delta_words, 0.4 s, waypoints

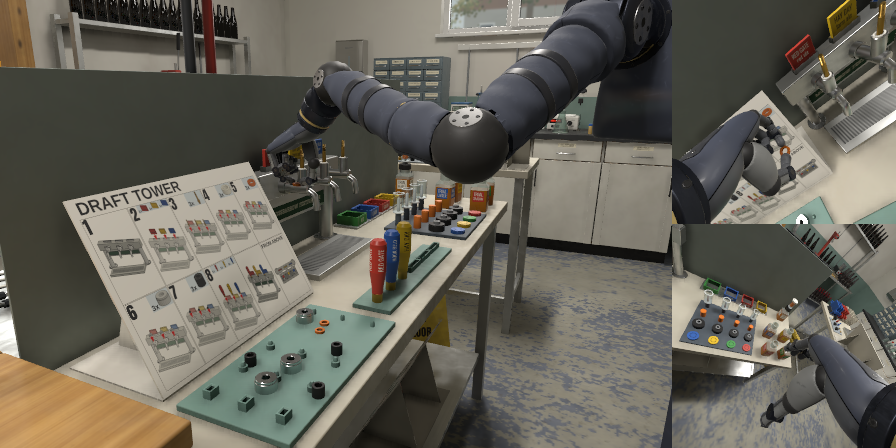R 632 7 1470, 0 100 0, -65 0 76, 96, tips 15 -12 123, 21 106 124, 4 106 125, -13 107 122, -28 104 102. L -77 188 970, 3 100 5, 85 0 -53, 5, tips 18 -32 106, 18 -60 108, 6 -44 65, -10 -42 58, -22 -41 52. Base. Camera 1233, 0 26 97, 100 0 0

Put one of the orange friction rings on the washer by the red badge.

R right 0 tipaway 0 L up 50 away 85 ccw 4 close 5t499497499i501504498m500500500r500499500l500500500 B500500500
